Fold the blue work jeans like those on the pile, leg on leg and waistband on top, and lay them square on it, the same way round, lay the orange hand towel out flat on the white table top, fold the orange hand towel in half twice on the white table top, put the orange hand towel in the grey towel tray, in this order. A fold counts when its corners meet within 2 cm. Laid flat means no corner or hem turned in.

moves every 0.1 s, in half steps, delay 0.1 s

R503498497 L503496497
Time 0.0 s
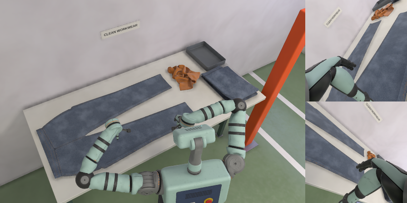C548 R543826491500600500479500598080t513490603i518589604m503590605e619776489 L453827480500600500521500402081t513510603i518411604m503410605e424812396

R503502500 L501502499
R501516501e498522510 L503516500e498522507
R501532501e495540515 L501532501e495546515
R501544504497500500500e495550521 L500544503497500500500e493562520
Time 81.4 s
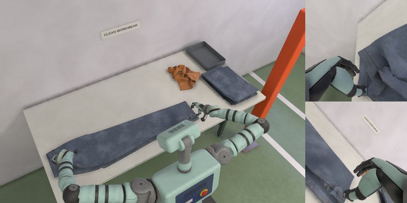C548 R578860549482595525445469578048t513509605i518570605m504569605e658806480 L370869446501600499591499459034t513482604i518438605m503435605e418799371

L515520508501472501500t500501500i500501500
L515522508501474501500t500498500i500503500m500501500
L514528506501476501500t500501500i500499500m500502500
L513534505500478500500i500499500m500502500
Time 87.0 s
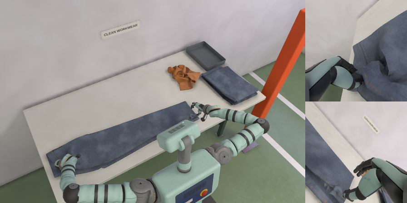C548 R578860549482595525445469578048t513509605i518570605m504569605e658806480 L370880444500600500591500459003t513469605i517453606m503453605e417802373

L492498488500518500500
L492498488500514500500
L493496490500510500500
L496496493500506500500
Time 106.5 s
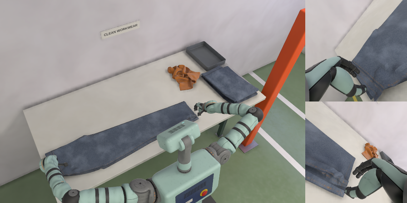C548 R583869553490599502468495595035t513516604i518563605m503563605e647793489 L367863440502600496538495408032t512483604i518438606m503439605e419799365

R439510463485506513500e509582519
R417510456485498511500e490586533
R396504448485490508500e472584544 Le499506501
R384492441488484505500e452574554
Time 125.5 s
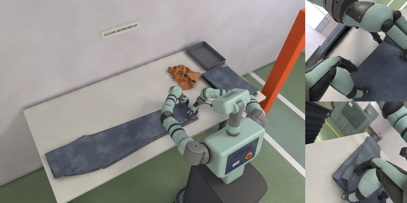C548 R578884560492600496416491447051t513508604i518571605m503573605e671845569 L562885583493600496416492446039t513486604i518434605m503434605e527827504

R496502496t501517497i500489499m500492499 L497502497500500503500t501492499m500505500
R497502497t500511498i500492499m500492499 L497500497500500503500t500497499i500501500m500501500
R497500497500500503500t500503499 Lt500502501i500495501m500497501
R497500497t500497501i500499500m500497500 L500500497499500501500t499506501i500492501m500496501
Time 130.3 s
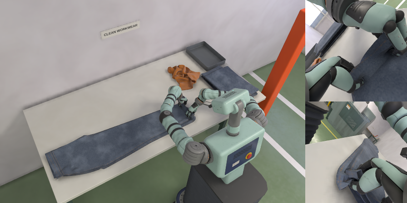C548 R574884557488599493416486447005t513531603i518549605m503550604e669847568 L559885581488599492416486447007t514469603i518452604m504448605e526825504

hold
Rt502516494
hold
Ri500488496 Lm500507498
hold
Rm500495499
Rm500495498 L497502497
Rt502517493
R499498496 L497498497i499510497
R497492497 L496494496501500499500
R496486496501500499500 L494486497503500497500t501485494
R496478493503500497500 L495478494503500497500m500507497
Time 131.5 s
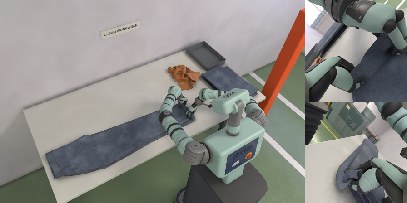C548 R573884557488599493416486447005t513531604i519548605m504549604e669847568 L559884581489599493416486447006t514469603i517452605m503448605e525825504

R496472493503498494500i498488495 L493470493503500494500t501484494i500510496
R495468494503498494500t502516494 L493464493503500494500
R493464493503500494500 L492464491503500494500
R490464492503500494500 L491466490503500494500
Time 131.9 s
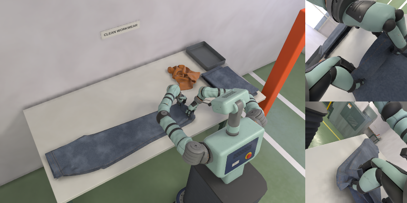C548 R572879557491599494416489446004t513532603i518548605m504549604e667843570 L558880580492599495416490447004t514469603i518452605m503451604e521823502

R489466491503500494500 L488466490503500494500
R486466488503500494500m500495498 L488466490503500494500
R485468487504500496500 L486466488503500494500
R485468487503500497500 L484468485
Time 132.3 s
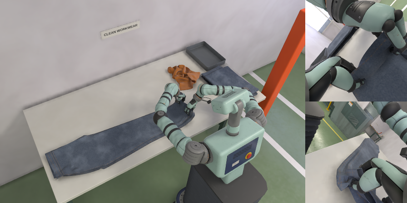C548 R570871555496600497416495446004t512532604i517548605m504549604e662837572 L555872579496600498416495447004t514469603i518452605m503451604e517820499

R485468487502500496500 L484472485502500496500
R485472489502500496500 L486474488503500494500
R488480490503500497500 L488478490e490490492
R492484491 L492484491
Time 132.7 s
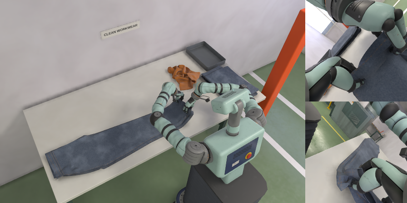C548 R566865553499600499416498446004t512532604i517548605m503549604e657832574 L552866576499600500416499446004t514468603i518452605m503451604e512818496

R495488494501500499500 L495488494501500499500
L499494496
R500496497
Li499511496
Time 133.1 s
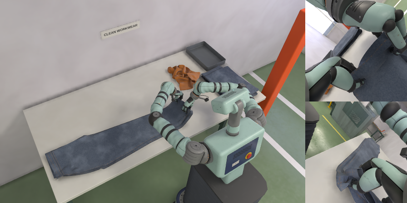C548 R565863552500600500416500446004t512532604i517548605m503549604e655830574 L550864575500600501416500446004t514468603i518452605m503451604e510817494

hold
hold
Lt500484494
hold
R502498496 Lm501505498
Lt500483493
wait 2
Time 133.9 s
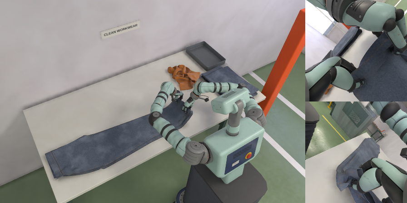C548 R565864552500600500416500446004t512532604i517548605m503549604e655830574 L551864575500600500416500446004t515468604i518452605m504451604e510817495

R499490496 L499490496
R495482494 L495482494
R489474491 L489474491
R486468488 L486468488
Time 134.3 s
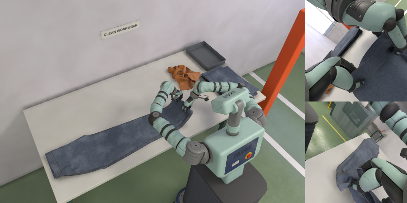C548 R564861551500600500416500446004t512532604i517548605m503549604e654829574 L550862575500600500416500446004t515468604i518452605m504451604e510816494

R485462487 L484462485
R481460485 L480458483
R477458483 L480458483
R477458483 L477458483
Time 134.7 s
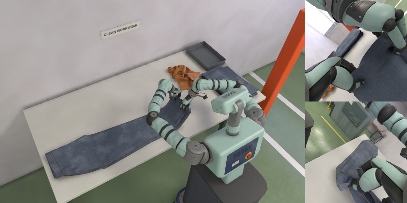C548 R560853548500600500416500446004t512532604i517548605m503549604e650825575 L545854572500600501416500446004t515468604i518452605m504451604e507812491

R478458482 L475458482
R477460480 L477460480
R478464482 L478464482
R481470485 L481470485
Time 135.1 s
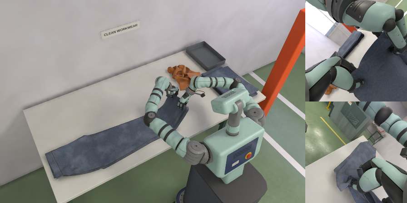C548 R555845545500600500416500446004t512532604i517548605m503549604e643819574 L540845569500600501416500446004t515468604i518452605m504451604e503808487

R486478488 L486478488
R490484492 L492484491
R496490496 L496490496
hold
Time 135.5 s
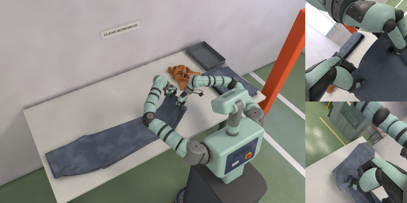C548 R551841543500600500416500446004t512532604i517548605m503549604e639816573 L537841567500600501416500446004t515468604i518452605m504451604e501806485

hold
hold
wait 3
B500502500
B500510500
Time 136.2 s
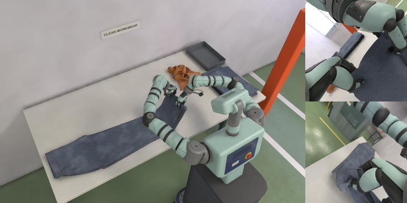C548 R551841543500600500416500446004t512532604i517548605m503549604e638816573 L537841567500600500416500446004t515468604i518452605m504451604e502806485

B500521500
B500531500
R491496490 B500541500
B500549500
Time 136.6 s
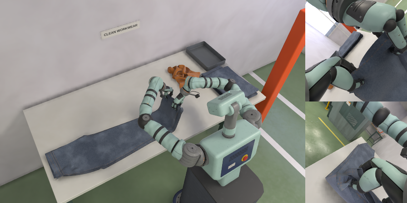C548 R543841537500600500416500446004t512532604i517548605m503549604e631815568 L528841561500600500416500446004t515468604i518452605m504451604e494806480

B500555500
B500561500
B500564500
B500564500
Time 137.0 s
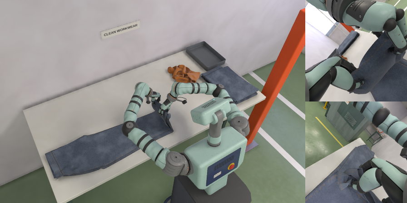C548 R521841524500600500416500446004t512532604i517548605m503549604e611815555 L506841547500600500416500446004t515468604i518452605m504451604e474806467

B500564500
B500561500
L503496497 B500556500
B500550500
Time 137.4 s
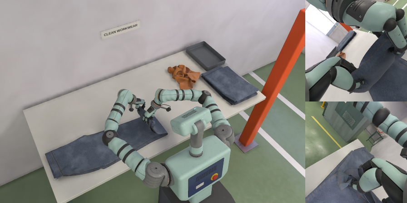C548 R497841508500600500416500446004t512532604i517548605m503549604e587815540 L482841532500600501416501446004t515468604i518452605m504451604e450806452

B500542500
B500533500
B500523500
B500512500
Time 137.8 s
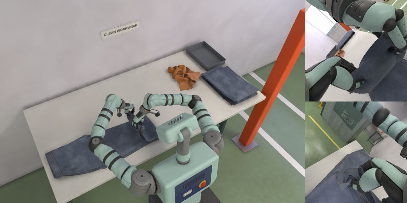C548 R482841499500600500416500446004t512532604i517548605m503549604e571815530 L467841522500600501416501446004t515468604i518452605m504451604e434805442

hold
hold
hold
hold
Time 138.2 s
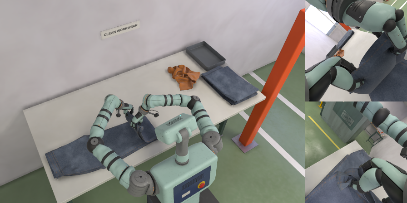C548 R482841498500600500416500446004t512532604i517548605m503549604e568816528 L467841522500600500416500446004t515468604i518452605m504451604e431805441

hold
hold
hold
hold
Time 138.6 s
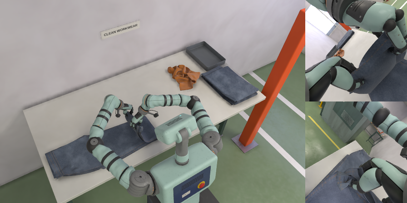C548 R481841498500600500416500446004t512532604i517548605m503549604e568815528 L466841522500600500416500446004t515468604i518452605m504451604e431806440

R500502497 L500502497
R493510493501500499500 L495508491501500499500
R488516490503500497500 L488516487503500497500
R484522485502500496500 L482522486502500496500
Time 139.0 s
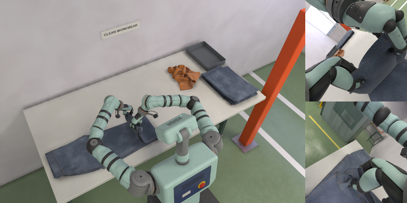C548 R480843498501600501416501446004t512532604i517548605m503548604e567816528 L466843521501600501416501446004t515468604i518452605m504451604e430806439

R480528483502500496500 L481526485502500496500
R478532485504502496500t503517493 L480532483502500496500
R480534483504502496500 L478534482503500494500
R481536482503500494500 L480536483503500494500
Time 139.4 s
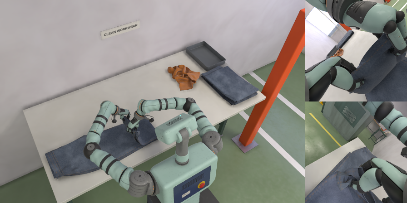C548 R475850494504600503416505447004t512532604i517548605m503548604e562818526 L461850518504600503416505446004t515468604i518452605m504451604e427812435

R481538485503500494500 L481536485503500494500
R482536486504500496500 L481536485503500494500
R481536485504500496500 L481536485504500496500
R481538485503500494500 L481536485504500496500
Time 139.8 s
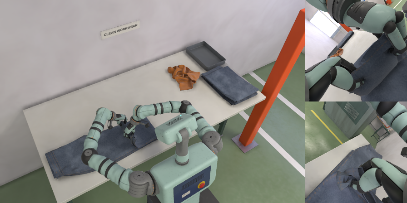C548 R471859491509599505416510447003t512532604i517548605m503548604e556822523 L456859515509599505416510447004t515468604i518452605m504451604e424819431

R482538486505500493500 L482538486503500494500
R484538488506500495500 L484540488505500493500
R488540490504500496500 L488540490505500493500e499528490
R492540491504500496500 L491540490503500494500
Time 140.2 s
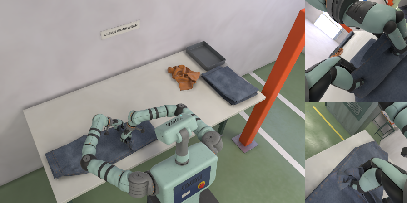C548 R466869489514599509417516447003t512532604i517548605m503548604e549825519 L452869512514599509417516447004t515468604i518452605m504451604e422826426

R496534493504500496500 L493536493502500496500
R497530494503500497500 L497530494503500497500
R499522496501502499500 L500522497503500497500
R501516499501502499500 L501514499
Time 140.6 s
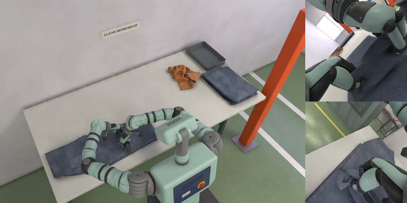C548 R465877487517598511417520448003t512532604i517548605m503548604e546829516 L450877511517598511417520448004t515468604i518452605m504451604e422831424

L501506499
L501502499
R501498499
hold
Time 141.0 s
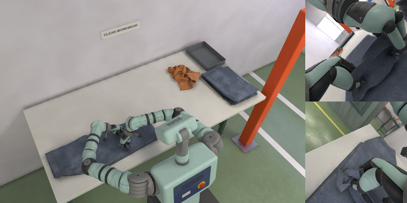C548 R465879487518598511417521448003t512532604i517548605m503548604e545830516 L450879511518598511417521448004t515468604i519452605m504451604e423833424

hold
hold
R501498499501500499500 L501498499501500499500
R500498497502500496500 L499498496503500497500
R496498496503500494500 L495500494503500494500
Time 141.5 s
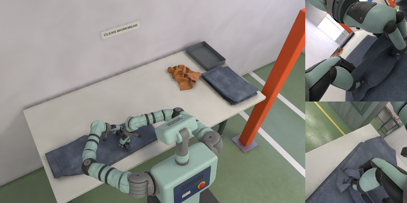C548 R464879487518598512417522448003t512532604i517548605m503548604e545830516 L450879511518598512418522448004t515468604i519452605m504451604e423833424

R495498494505500493500 L493500495505500493500
R493498493505500493500 L492500494505500493500
R492498491506500492500 L492500491506500492500
R493500490506500492500 L493498493508500490500
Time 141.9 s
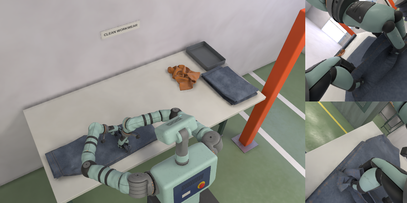C548 R463879486524596515419528449003t512532604i517548605m503548604e541828513 L448879510523596515419528449004t515468604i519452605m504451604e422835422

R492498491506500492500 L490498492506500489500
R491498490506500492500 L490498492505500490500e507524496
R491500490506500492500 L492500491506500492500e509526495
R493500493506500492500 L493500493506500492500e507522496
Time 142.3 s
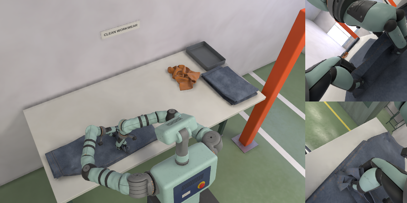C548 R460879484531593519421536450003t512532604i517548605m503548604e535825508 L446879508531593519421536450004t515468603i519452605m504451604e423839419

R495498494505500493500 L495500494505500493500e508520500
R496498496503500494500 L496500496503500494500e507518502
R500498497503500497500 L497498497e507514505
hold
